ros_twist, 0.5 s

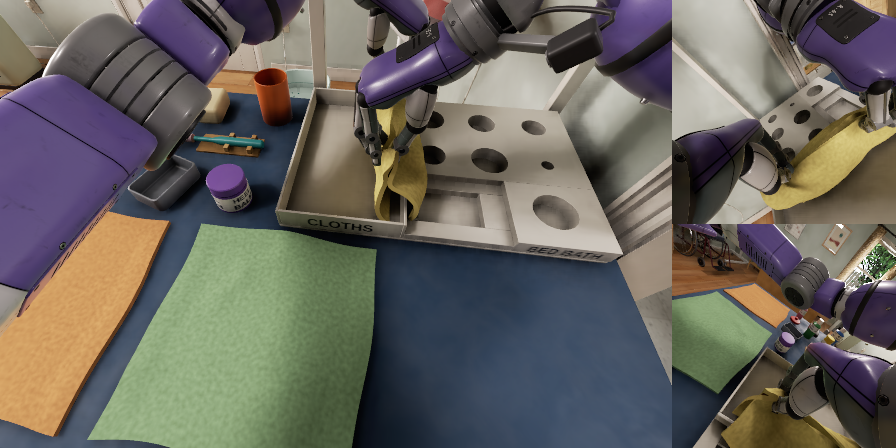R 480 -11 101, 0 0 -100, -1 100 0, 2, tips 17 36 126, 22 53 127, 8 52 127, -12 48 122. L 637 -12 103, 1 0 -100, -1 100 0, 0, tips 15 -47 121, 21 -52 125, 3 -56 124, -12 -49 122. Base. Head 8 56. Camera 198 10 353, 55 8 -83, 14 -99 0

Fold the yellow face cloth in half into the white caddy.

right_twist: {linear: {x: -0.001, y: 0.029, z: -0.020}, angular: {x: 0.00, y: 0.00, z: 0.00}}
right_gripper: {position: 0.000}
right_thumb: {thumb_x: 0.000, thumb_y: 0.000, thumb_z: 0.000}
right_index: {index_x: 0.000, index_y: 0.000, index_z: 0.000}
right_middle: {middle_x: 0.000, middle_y: 0.000, middle_z: 0.000}
right_ring: {ring_x: 0.000, ring_y: 0.000, ring_z: 0.000}
left_twist: {linear: {x: 0.000, y: 0.030, z: -0.021}, angular: {x: 0.00, y: 0.00, z: 0.00}}
left_gripper: {position: 0.000}
left_thumb: {thumb_x: 0.000, thumb_y: 0.000, thumb_z: 0.000}
left_index: {index_x: 0.000, index_y: 0.000, index_z: 0.000}
left_middle: {middle_x: 0.000, middle_y: 0.000, middle_z: 0.000}
left_ring: {ring_x: 0.000, ring_y: 0.000, ring_z: 0.000}
cmd_vel: {linear: {x: 0.000, y: 0.000}, angular: {z: 0.000}}
head: {pan: 0.00, tilt: 0.00}
